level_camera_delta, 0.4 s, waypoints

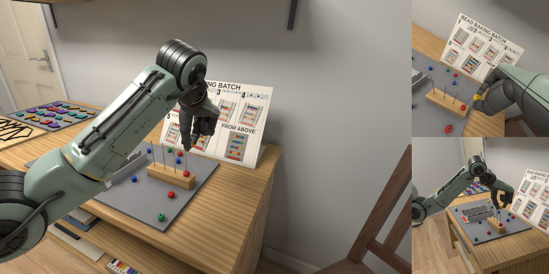R -38 278 525, -16 98 8, 46 0 89, 6, tips 20 38 149, 21 74 151, 9 53 81, -13 50 72. Base. Camera 1208, 0 45 89, 100 -1 0

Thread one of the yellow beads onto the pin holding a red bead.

R488507507500500500494t501505499i501495499m500500500r500500500 B500500500
